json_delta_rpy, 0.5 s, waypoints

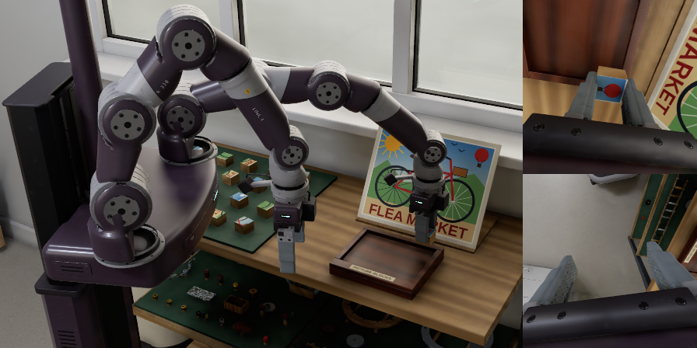R 342 -74 251, 0 0 -100, 0 100 0, 94. L 590 282 83, 0 0 -100, 37 93 0, 35. Base. Camera 585 -1274 1085, -21 85 -48, 98 21 -6

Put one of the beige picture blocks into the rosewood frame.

{"right": {"position": {"x": 0.1, "y": 0.1, "z": 0.0}, "rotation": {"roll": 0.0, "pitch": -0.1, "yaw": 0.0}}, "left": {"position": {"x": -2.1, "y": -3.8, "z": -16.5}, "grip": 0.29}}
